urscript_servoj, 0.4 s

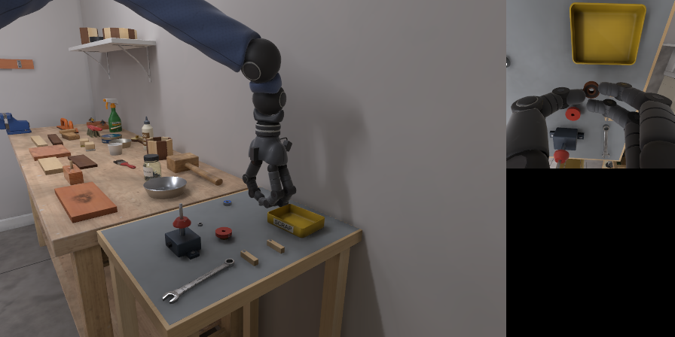R joints 125 6 120 96 52 31 -70, 671 -702 81, -1 1 -100, -54 -84 0, 10, tips 0 -20 159, 15 21 161, -15 4 157. Torso joints 611. Base. Camera -61 -886 405, 92 27 -29, 29 -96 1
servoj([2.1745, 0.1044, 2.1005, 1.6794, 0.9160, 0.5436, -1.2282])
rq_move(239)
set_thumb([0.000, -0.020, 0.159])
set_index([0.015, 0.021, 0.161])
set_middle([-0.015, 0.004, 0.157])
set_torso([0.611])
set_base([0.000, 0.000, 0.0000])

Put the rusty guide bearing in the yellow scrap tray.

servoj([2.1188, 0.2232, 2.1407, 1.4655, 0.9182, 0.5925, -1.1847])
rq_move(255)
set_thumb([0.000, -0.014, 0.156])
set_index([0.015, 0.012, 0.157])
set_torso([0.610])
set_base([0.000, 0.000, -0.0002])
